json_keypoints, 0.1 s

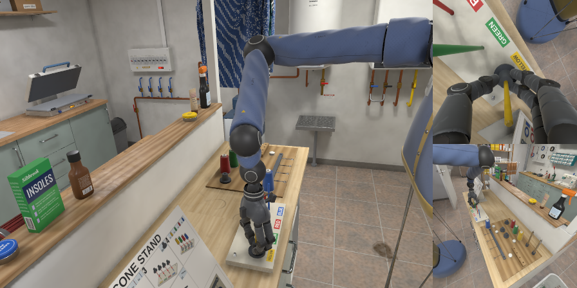R 567 46 919, -2 1 -100, -76 65 2, 18, tips 0 -22 176, 15 19 178, -15 17 178. Base. Camera 376 784 1600, 35 -85 -39, -94 -35 -7
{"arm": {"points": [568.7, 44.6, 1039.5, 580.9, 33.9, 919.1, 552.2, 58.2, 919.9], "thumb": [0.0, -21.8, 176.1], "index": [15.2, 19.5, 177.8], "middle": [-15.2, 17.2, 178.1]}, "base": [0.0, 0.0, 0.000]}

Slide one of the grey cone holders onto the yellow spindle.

{"arm": {"points": [568.0, 44.5, 1036.4, 575.0, 38.9, 916.2, 557.6, 53.6, 916.7], "thumb": [0.0, -16.9, 174.4], "index": [15.2, 14.9, 176.1], "middle": [-15.2, 14.2, 176.7]}, "base": [-0.1, 0.1, 0.000]}
